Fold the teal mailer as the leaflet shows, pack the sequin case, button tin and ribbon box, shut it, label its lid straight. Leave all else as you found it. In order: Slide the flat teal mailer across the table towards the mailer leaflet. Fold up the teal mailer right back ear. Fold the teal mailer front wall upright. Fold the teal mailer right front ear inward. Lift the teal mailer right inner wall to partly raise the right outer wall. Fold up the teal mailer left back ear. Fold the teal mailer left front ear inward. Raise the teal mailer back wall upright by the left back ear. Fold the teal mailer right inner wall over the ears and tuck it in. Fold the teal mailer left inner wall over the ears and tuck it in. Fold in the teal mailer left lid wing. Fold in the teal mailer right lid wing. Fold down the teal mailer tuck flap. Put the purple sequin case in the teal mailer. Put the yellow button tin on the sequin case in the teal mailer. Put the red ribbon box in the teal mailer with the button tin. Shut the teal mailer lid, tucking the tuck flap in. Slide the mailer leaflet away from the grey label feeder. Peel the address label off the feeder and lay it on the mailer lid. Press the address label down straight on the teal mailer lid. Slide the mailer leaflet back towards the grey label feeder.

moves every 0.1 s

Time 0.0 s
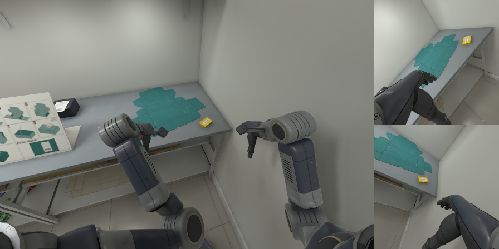C545 R557612335500600500501500600096t515488623i521606624m504606625r487607622l472604602e584622271 L460616336500600500499500400096t515512623i521394624m504394625r487393622l472396602e495613265

R499499499 L499500499
R499502499 L499502499
R499508499e500509500 L499508499e500509501
R499514499e501515502 L500514499e501515502
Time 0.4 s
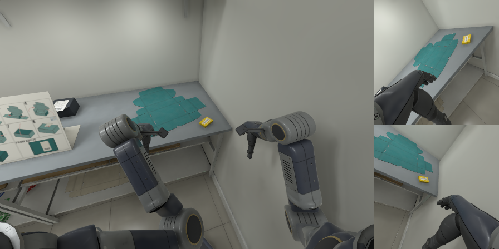C545 R557613335500600500500500600096t515488623i521606624m504606625r487607622l472604602e584622270 L460617337500600500499500400096t515512623i521394624m504394625r487393622l472396602e495613265

R500515499e501516502 L500515499e501516502
R500509500e500510501 L499509500e500510501
R499502499
hold
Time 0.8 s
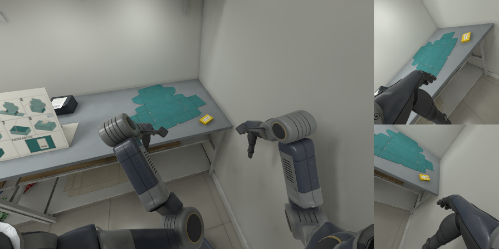C546 R557612335500600500501500600096t515488623i521606624m504606625r487607622l472604602e584622271 L460616337500600500499500400096t515512623i521394624m504394625r487393622l472396602e495613266

hold
hold
L500500499
Lm500501500
Li498500500m500515500r500508501l500501501
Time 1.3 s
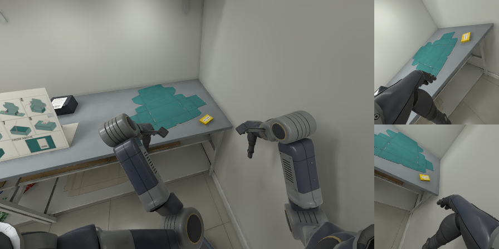C546 R557612335500600500501500600096t515488623i521606624m504606625r487607622l472604602e584622271 L460616337500600500499500400096t515512623i521394624m504394625r487393622l472396602e495613265

Li496500500m500547485r500538496l502520507
Li495500500m501555465r502563471l505552498
Lm502541453r502553450l507562471
Li498500500m502517465r502526452l505541452
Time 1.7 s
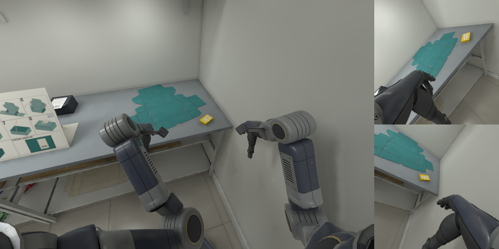C545 R557612335500600500501500600096t515488623i521606624m504606625r487607622l472604602e584622271 L460616336500600500499500400076t515512623i517395624m505447601r488448606l475435607e495613265

Lr501504473
Lm501501495l500500483
hold
Rm500499500 Lm500500499r500500499l501500498
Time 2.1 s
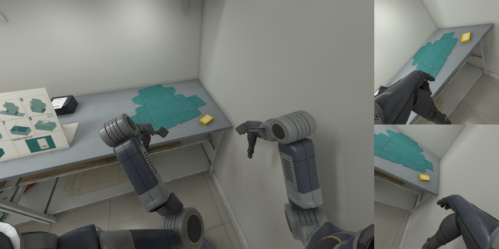C545 R557612335500600500501500600096t515488623i521606624m504606625r487607622l472604602e584622271 L460616337500600500499500400072t515512623i515394624m507456575r490460567l478462561e495613265

Ri498500500m500485500r500492501l500499501
Ri496500500m500453485r500462496l502480507 Ll500499499
Ri495500500m501445465r502437471l505448498
Rm502459453r502447450l507438471
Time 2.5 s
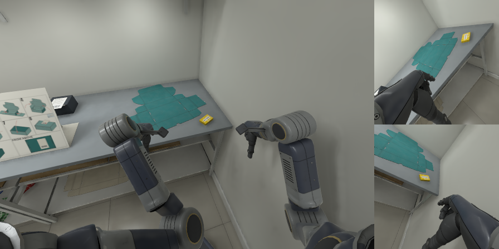C545 R557612335500600500501500600080t515488623i517606624m504561610r487565615l474579609e584622271 L460616337500600500499500400072t515512623i515394624m506456574r490460566l479461560e495613265

Ri498500500m502483465r502474452l505459452
Rm501495483r501496473l502487464
Rl500500483
Rr500501497
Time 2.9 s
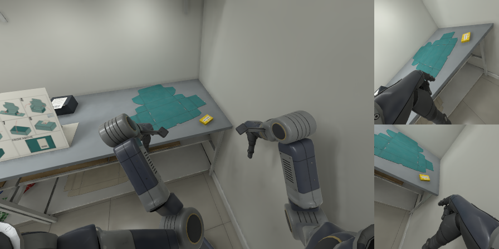C545 R557612335500600500501500600072t515488623i515605624m506543575r490540567l478538562e584622271 L460616337500600500499500400072t515512623i515394624m506456574r490460566l478461560e495613265

Rm500500499r500500499l500501497 L499499499
Rl501500498 L500497501501500500500
Rl501501499 L501494505502501499500e498501505
L503490509504502499500e495501508
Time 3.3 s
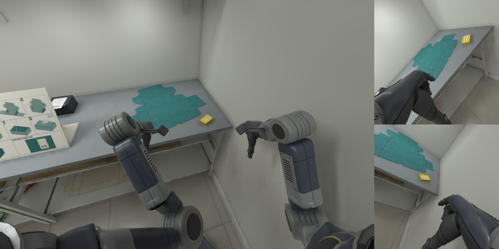C545 R557612335500600500501500600072t515488623i515605624m506544574r490540566l479539560e584622271 L461615338500600502498502400072t515512623i515394624m506456574r490460566l478461560e494613266

L505486512505502499500e494501509
L507482515506503499500e492501511
L508479517508504500500e490501514
L510476519508505500500e488502516
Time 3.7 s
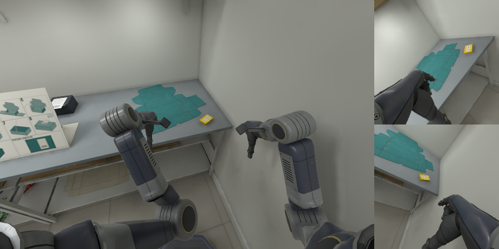C545 R557612335500600500501500600072t515488623i515605624m506544574r490540566l479539560e584622271 L464606346501599512493512401072t515512623i515394624m506456574r490460566l478461560e491613271

L511474520508506500500e485501519
L512474519509506500500e483501518
L514475518509507501500e481502518
L515476517507507502500e478502519
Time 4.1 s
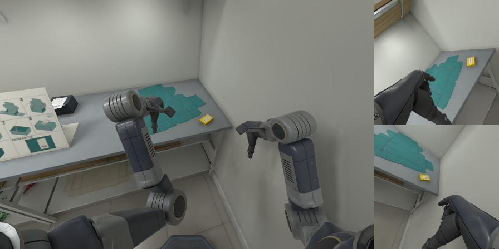C546 R557612335500600500501500600072t515488623i515605624m506544574r490540566l479539560e584622271 L471595355501597524483523404072t515512623i515394624m506456574r490460566l478461560e484614279

L515478515506508503500e475501520
L516483513505508504500e473501518
L515489511504508505500e471501517
L514495510502508505500e470501516
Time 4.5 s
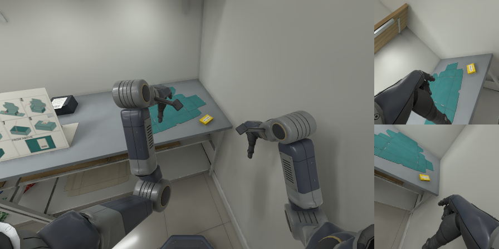C546 R557612335500600500501500600072t515488623i515605624m506544574r490540566l479539560e584622270 L478589362497596529470527409072t515512623i515394624m506456574r490460566l478461560e472614288

L513502508499507506500e469500515
L510508506497507507500e468499513
L507514504496506507500e468500510
L504519502495505507500e468500507
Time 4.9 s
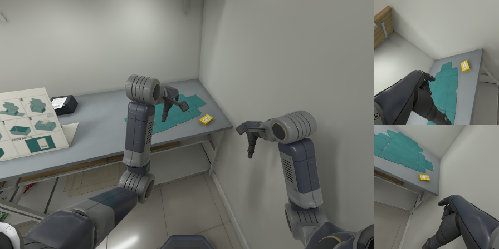C546 R557612335500600500501500600072t515488623i515605624m506544574r490540566l479539560e584622270 L482593364489596525459518411072t515512623i515394624m506456574r490460566l478461560e458614294

L501524500493504507500e469499506
L497527499492503507500e470499504
L494528498492502506500e472499503
L492528497492501506500e475498501
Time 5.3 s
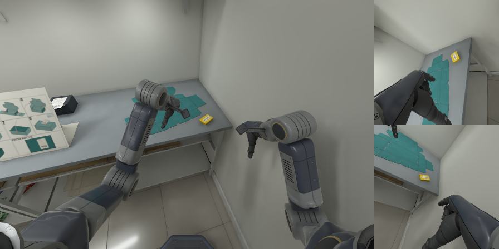C546 R557612335500600500501500600072t515488623i515606624m506544574r490540566l479539560e584622270 L480606364479597514454503411072t515512623i515394624m506456574r490460566l478461560e445613295

L491528496492500506500e478498500
L490526495492500505500e480498500
L490522495493499504500e483498500
L491518496494499503500e487498499
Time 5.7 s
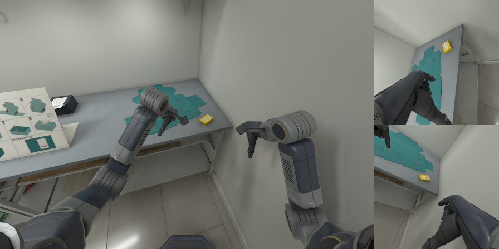C546 R557612335500600500501500600072t515488623i515605624m506544574r490540566l479539560e584622270 L476617362472596502455489411072t515512623i515394624m506456574r490460566l478461560e436613295

L492514496495499502500e490499499
L494510496497499501500e493499499
L497505497498500501500
hold
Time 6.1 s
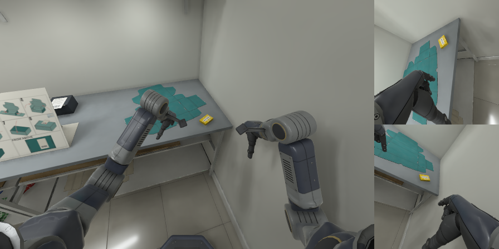C546 R557612335500600500501500600072t515488623i515606624m506544574r490540566l479539560e584622270 L473621360470595497456484412072t515512623i515394624m506456574r490460566l478461560e433613295

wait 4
L499498499
hold
hold
hold
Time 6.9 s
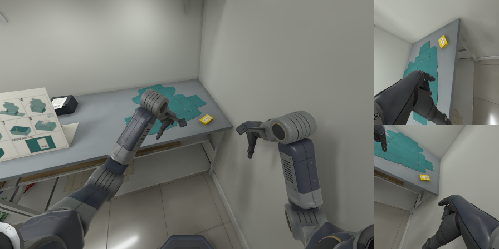C546 R557612335500600500501500600072t515488623i515606624m506544574r490540566l479539560e584622270 L473620361470595498456484412072t515512623i515394624m506456574r490460566l478461560e433612295

Re494503502
Re486506503
Re481508503
Re480507503
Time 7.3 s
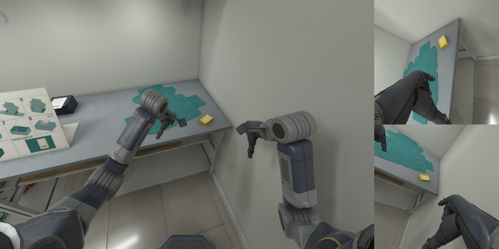C546 R557612335500600500501500600072t515488623i515606624m506544574r490540566l479539560e579624271 L473620361470595498456484412072t515512623i515394624m506456574r490460566l478461560e433612295

Re483506503
hold
hold
hold
